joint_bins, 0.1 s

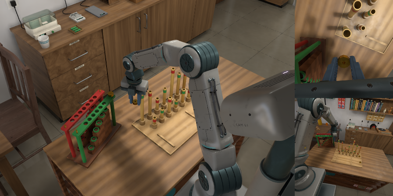R joints 29 30 21 98 -13 54 -118, 563 -121 223, 0 0 -100, -91 -42 0, 26. Torso joints 596. Base. Camera -96 516 1119, 49 -53 -69, -74 -68 0

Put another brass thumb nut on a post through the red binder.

126 136 136 112 122 139 102 0 128 128 128 128
